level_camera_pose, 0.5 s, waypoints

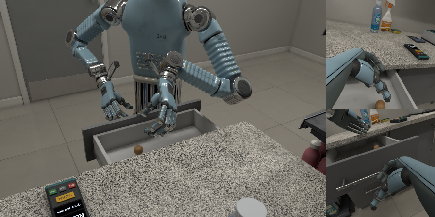R -131 622 1029, 76 65 7, 0 11 -99, 66, tips 16 48 128, 25 130 127, 6 130 127, -11 131 122, -27 134 106. L -45 495 761, -73 65 -22, -39 -12 92, 66, tips 16 -47 128, 25 -130 127, 6 -130 127, -11 -131 123, -27 -134 106. Camera 1433, 1 50 86, 100 -2 0
R467655507576565507500511401066t500500500i500500500m500500500r500500500l500500500 L489624440427565478461488592066t500500500i500500500m500500500r500500500l500500500

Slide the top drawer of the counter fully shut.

R468656506576565507499511401066m500501500l500501500 L489624440428566478461488591066t500501499i500499500m500499500
